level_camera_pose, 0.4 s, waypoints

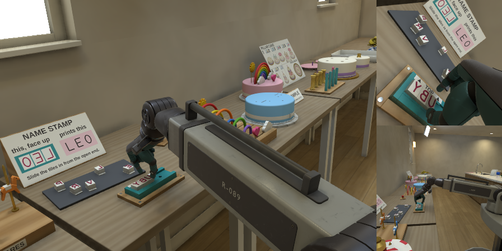R -147 439 843, 14 98 16, -77 0 64, 16, tips 15 22 122, 15 73 123, 7 32 73, -8 29 68, -17 31 60. Base. Camera 1358, -2 34 94, 100 6 0
R463610461514598516423500564016t500500500i500500500m500500500r500500500l500500500 B500500500

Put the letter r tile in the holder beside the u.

R440607460508599508423501564018t500498500i500501500m499503512r499502508l500502507
